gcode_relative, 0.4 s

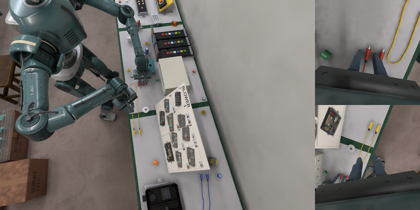R 416 -330 180, 10 -9 -99, -68 -73 0, 28. L 457 -84 13, 3 -14 -99, -99 -17 -1, 29. Base. Camera 558 -592 948, 1 35 -94, 100 7 3

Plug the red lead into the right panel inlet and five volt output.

T2 G91 G1 X0.4 Y0.5 Z-0.9 A0.1 B0.1 C0.0 S0.0
